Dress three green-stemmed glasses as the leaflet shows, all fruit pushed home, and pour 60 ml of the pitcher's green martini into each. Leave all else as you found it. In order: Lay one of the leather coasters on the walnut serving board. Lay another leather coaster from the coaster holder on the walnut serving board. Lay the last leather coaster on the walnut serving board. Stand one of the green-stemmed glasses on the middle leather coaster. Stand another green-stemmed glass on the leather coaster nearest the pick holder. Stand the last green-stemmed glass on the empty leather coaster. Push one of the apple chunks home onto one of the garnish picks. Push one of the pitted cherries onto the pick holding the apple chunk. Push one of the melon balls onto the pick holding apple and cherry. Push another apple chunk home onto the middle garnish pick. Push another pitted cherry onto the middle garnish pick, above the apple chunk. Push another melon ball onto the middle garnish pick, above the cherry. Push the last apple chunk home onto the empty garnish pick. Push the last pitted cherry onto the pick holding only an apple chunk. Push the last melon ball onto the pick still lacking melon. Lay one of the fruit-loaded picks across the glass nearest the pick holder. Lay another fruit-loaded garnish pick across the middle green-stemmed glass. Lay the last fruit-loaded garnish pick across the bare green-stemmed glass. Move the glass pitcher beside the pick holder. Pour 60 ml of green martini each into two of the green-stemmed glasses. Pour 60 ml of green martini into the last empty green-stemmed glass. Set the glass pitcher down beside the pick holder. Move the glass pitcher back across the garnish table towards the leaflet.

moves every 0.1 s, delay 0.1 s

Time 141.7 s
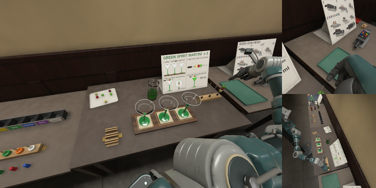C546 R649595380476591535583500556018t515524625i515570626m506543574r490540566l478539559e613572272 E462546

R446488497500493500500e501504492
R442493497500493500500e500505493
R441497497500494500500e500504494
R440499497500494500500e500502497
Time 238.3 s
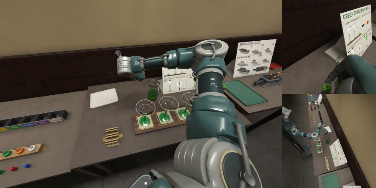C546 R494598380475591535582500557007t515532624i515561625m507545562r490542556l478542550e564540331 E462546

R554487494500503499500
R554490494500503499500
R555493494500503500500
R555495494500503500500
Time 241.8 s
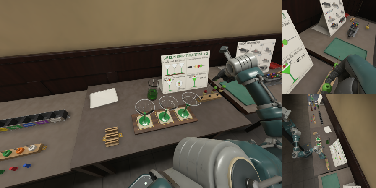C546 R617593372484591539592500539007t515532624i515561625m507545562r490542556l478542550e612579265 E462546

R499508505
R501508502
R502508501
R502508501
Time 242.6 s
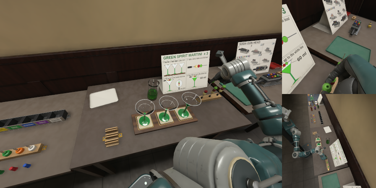C546 R618599375484591539592500539007t515532624i515561625m507545562r490542556l478542550e612579266 E462546

Rt504521493i504480492m500499501l500500501
R498503499t505530487i506471486
R497519499t505531487i506470485r500501500e498507498
R497535499i505469485e497510495
R498539499e497510495
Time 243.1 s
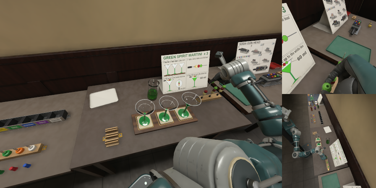C546 R618602375484591539592500539005t515533624i515560625m507545563r490542556l478542551e612580266 E462546

R499533499t504531486m500501499e498507497
R499522499e498506499
R499513500
R498507500500500500500
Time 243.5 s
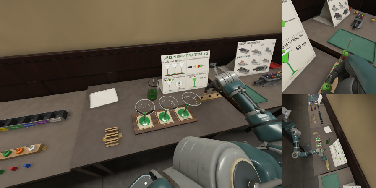C546 R617616375484591539592500538005t515533624i516560625m507545562r490543556l478542551e611584263 E462546

R499506499
R499506499
R500507499
hold
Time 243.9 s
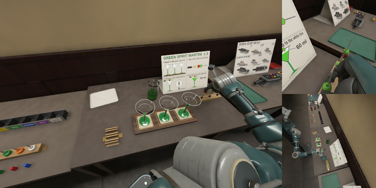C546 R618618376484590540592500539005t516533624i515560625m507545562r490543556l478542551e611584264 E462546

R499506499
R499506499
hold
R500505499t502523491i504476490
R499501499t500508498i501491498
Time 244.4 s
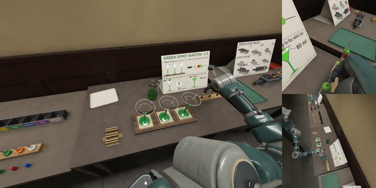C546 R618618376484590540592499539005t516533624i515560625m507545562r490543556l478542551e611584264 E462546

R499498499t499500500i499500500
R499497499t499498500i496501499
Rt501498500i499501499
Rt501498500i499502500
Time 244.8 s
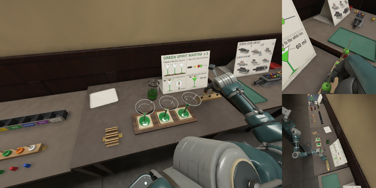C546 R618617375484591539592500538008t515531624i517563626m507545562r490543556l478542551e611584263 E462546

Rt500495500i498505500m500499502r500499501l500499501
Rt500494500i499506500m500498506r500500503l500500503
R499499500t499496500i499504499m500498507r500499504l500499504
Rm500500504r500499503
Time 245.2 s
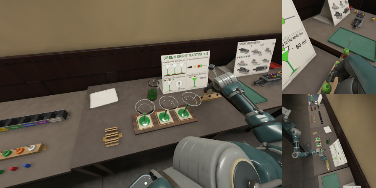C546 R617617375484591539592500538014t516527624i515567626m507544565r490542558l478541552e611584263 E462546

Rm500500502r500497504l501497504
Rm500500502r500498504l501498503
Rr500498503l501499503
Rm499500502r500500502
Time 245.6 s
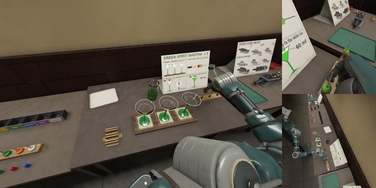C546 R617617375484591539592500538016t515525624i515569625m507543569r490540563l478539557e611584263 E462546

Rm499500502r500500502
R499493499m500500502l500500501
R499480499m500500502r500501501
R500464497m500500502
R502451494501499500500e502493503
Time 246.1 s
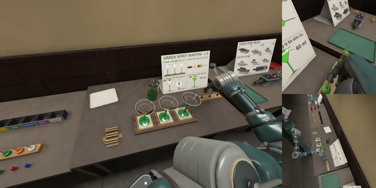C546 R618614375484591539592500538016t515525624i515569625m506543572r490540566l478539559e611583263 E462546

R503455493e503491501
R501474495m500501501e504488500
R500493499500500499500e505485499
Re505483497
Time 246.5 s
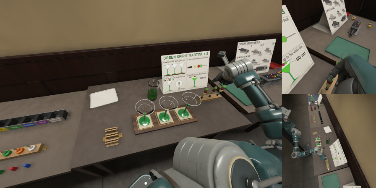C546 R619598373483590540592500539016t515525624i515569625m506543574r490540566l478539560e613579264 E462546

R503487505505497497500t500496500i500503500
R510464512512491493500
R517449519519486490500t500497500
R521445523523484489500
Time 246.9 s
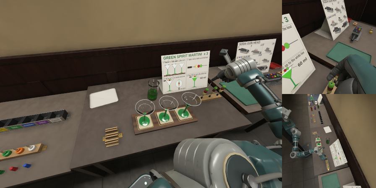C546 R621592376485588545590492544020t515522624i515572625m506544574r490540566l478539560e614574262 E462546

R525449522526487492500
R531457519528492497500
R537473514529496501500e494521503
R542492511529498503500e492524504
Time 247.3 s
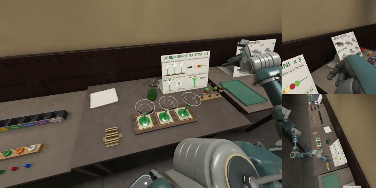C546 R631571386483570570579467552022t515521624i515572625m506544574r490540566l478539560e614576261 E462546

R537505507524498500500
R523508501516497494500
R511507497509496489500
R506505496506496487500
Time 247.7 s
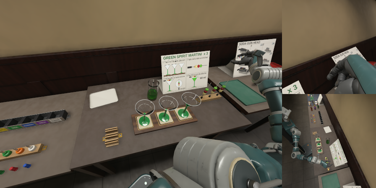C546 R645569390480545587576451543022t515521624i515572625m506544574r490540566l478539560e612581260 E462546

R506503496505496486500
R504500494505496484500e510441500
R501498493504495483500e504455502
R499498492504495483500e501473504
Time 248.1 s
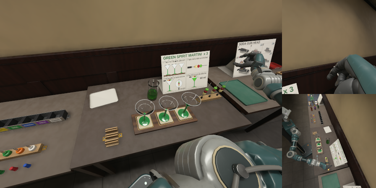C546 R649570388483541589562434542022t515521624i515572625m506544574r490540566l478539560e616562257 E462546

R502499487504494480500e500482504
R505503479505494479500
R510512471504498488500
R513522467503502501500
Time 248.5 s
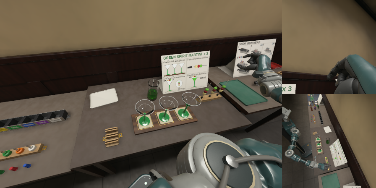C546 R651570383487540591538417542022t515521624i515572625m506544574r490540566l478539560e617554256 E462546

R511533471502505514500
R507539478500506523500
R502543485498507529500
R501544487498508531500
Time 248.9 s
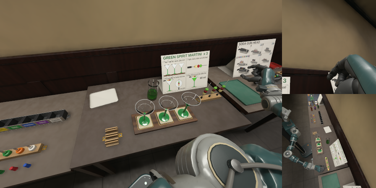C546 R655582371487536593551422537022t515521624i515572625m506544574r490540566l478539560e616562248 E462546

R500544487498508531500
R500545487497507532500
R499545488497507532500e495518495
R498544490497507532500e499504501
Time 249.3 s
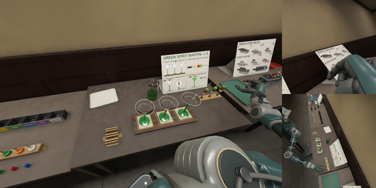C546 R656601366482531593583454532022t515521624i515572625m506544574r490540566l478539560e613574242 E462546

R498543494497507529500e503493509
R497540499497506525500e505490517
R496531510498504516500e503499523
R494520519499502507500
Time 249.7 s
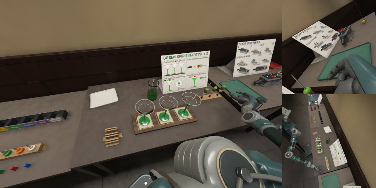C546 R656618363479527594597494524022t515521624i515572625m506544574r490540566l478539560e614574244 E462546

R495509516
R497503506
hold
hold
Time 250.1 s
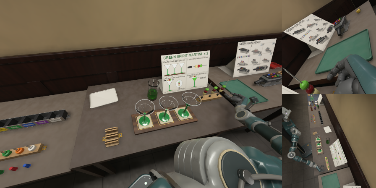C546 R655624368479526594598500522022t515521624i515572625m506544574r490540566l478539560e614575250 E462546

R495501509
R492503519
R490503525
R492502523t500503500i500499500
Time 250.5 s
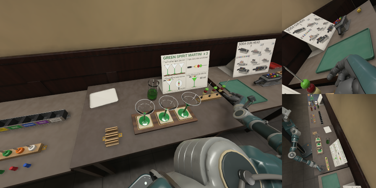C546 R654625372478526594597500522022t515521624i515572625m506544574r490540566l478539560e614576253 E462546

R493500521t500505500i500497500
R494499518
R496499511t500504500i500496500
Rt500503500
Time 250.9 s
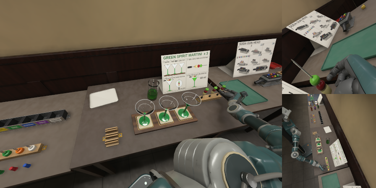C546 R652626380479526594597500522017t515525624i515570625m506544574r490540566l478539560e613577261 E462546

Rt500503500i500496500
Rt500503500
Rt500503500i500496500
Rt500503500i500496500
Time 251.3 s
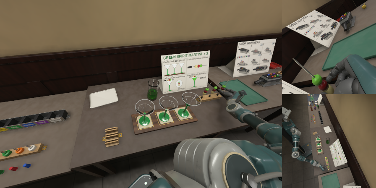C546 R652626381479526594598500522011t515529624i515567625m506544574r490540566l478539560e613577262 E462546

Rt500503500
Rt500503500i500496500
Rt500501500i500499500
Rt500505498i501495498m500500499r500500499l501500499
